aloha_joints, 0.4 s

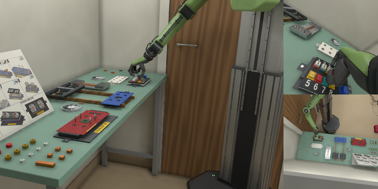R joints -39 54 73 -24 103, 202 -623 36, 7 0 -100, 45 -89 4, 9, tips 17 30 106, 18 64 108, 6 43 74, -10 40 66. Torso joints 873. Base. Camera 1391 729 454, -65 -71 -28, -74 67 3
[-0.685, 0.944, 1.268, -0.427, 1.799, 0.09, 0.017, 0.030, 0.106, 0.018, 0.064, 0.108, 0.006, 0.043, 0.074, -0.010, 0.040, 0.066, 0.873, 0.000, 0.000, 0.000]

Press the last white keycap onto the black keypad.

[-0.652, 0.921, 1.333, -0.654, 1.940, 0.01, 0.018, 0.034, 0.106, 0.019, 0.056, 0.108, 0.006, 0.043, 0.074, -0.010, 0.041, 0.065, 0.873, 0.000, 0.000, 0.000]
